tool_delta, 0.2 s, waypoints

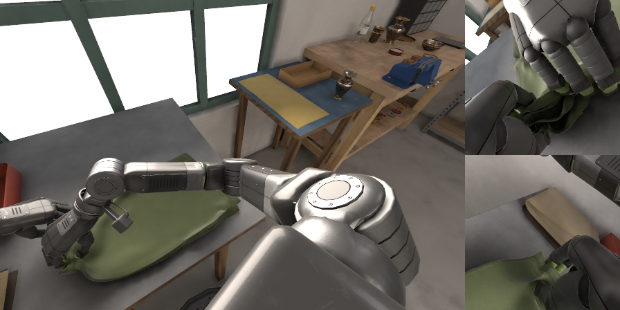R -331 526 130, -14 98 -14, -69 -20 -70, 0, tips 18 47 120, 18 63 126, 4 59 126, -13 53 122, -27 55 109. L -419 541 197, 4 100 4, -71 6 -70, 2, tips 17 -46 119, 20 -63 124, 4 -63 123, -12 -64 122, -28 -66 109. Base. Head -48 45. Camera 557, 4 74 67, 100 -6 0

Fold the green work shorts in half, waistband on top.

R500500500t503527484i502474489m501488494r500499500l500501500 L500497501500500500498t503477487i500518493m501508497r500503500l500503500 B500500500
